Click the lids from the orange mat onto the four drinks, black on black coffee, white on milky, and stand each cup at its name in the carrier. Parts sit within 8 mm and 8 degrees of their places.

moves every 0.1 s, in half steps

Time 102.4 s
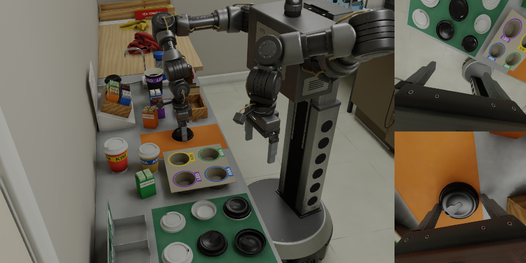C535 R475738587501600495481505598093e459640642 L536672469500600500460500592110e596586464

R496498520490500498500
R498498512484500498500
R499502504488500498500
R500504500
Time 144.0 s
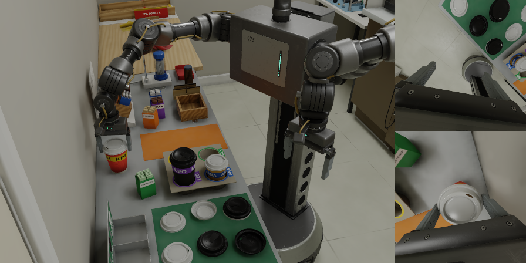C535 R415717534500600500400500499094e445628585 L565672449500600500435500576110e624586461

R500500500500500500497
R500500500500500500497
hold
R500500500500500500497
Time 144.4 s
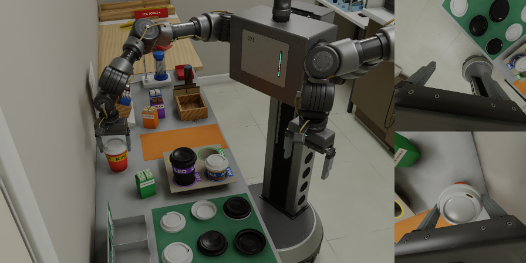C535 R415717534500600500400500499092e445628585 L565672449500600500435500576110e624586461

R500496500500500500497
R500494500500500500497
R500486500500500500497
R502480501500500500497
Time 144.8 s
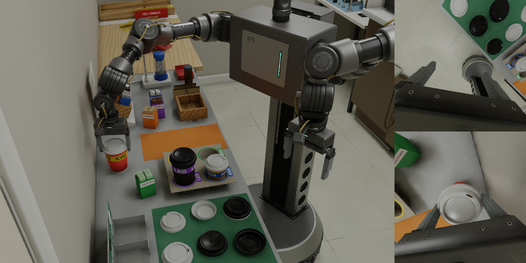C535 R415716534500600500400500499091e445627585 L564672449500600500435500576110e624586461

R502476501500500500497
R502476501500500500497
R500482500500500500497
R500490500500500500497
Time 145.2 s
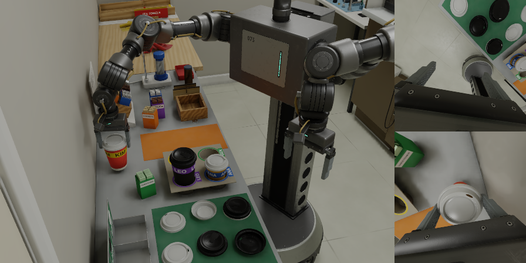C535 R415712533500600500400500499091e445624585 L565672449500600500435500576110e624586461

R500496500500500500497
R500498500500500500497
R500498500500500500497
R499498502500500500497
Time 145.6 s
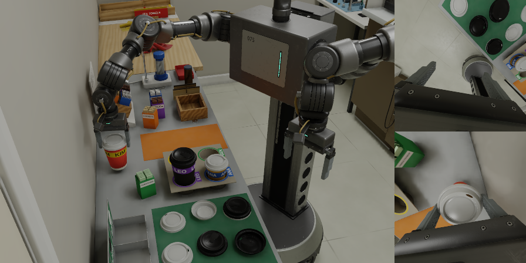C535 R415712533500600500400500499091e446624585 L565672449500600500435500576110e624586461

R504496501500500500497
R513492501500500500497
R523488501500500500497
R535482503500500500497
